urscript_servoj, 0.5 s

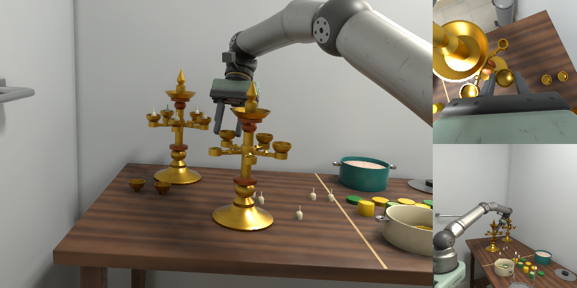R joints 11 57 -14 46 31 102 39, 655 -97 194, -25 44 -87, 87 49 0, 41. Torso joints 481. Base. Camera -4 566 376, 71 -67 -23, -68 -73 5
servoj([0.1880, 0.9996, -0.2481, 0.7974, 0.5437, 1.7729, 0.6887])
rq_move(160)
set_torso([0.481])
set_base([0.000, 0.000, 0.0000])

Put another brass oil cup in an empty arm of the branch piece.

servoj([0.1876, 1.0011, -0.2477, 0.8027, 0.5432, 1.7664, 0.6860])
rq_move(130)
set_base([0.000, 0.000, 0.0004])
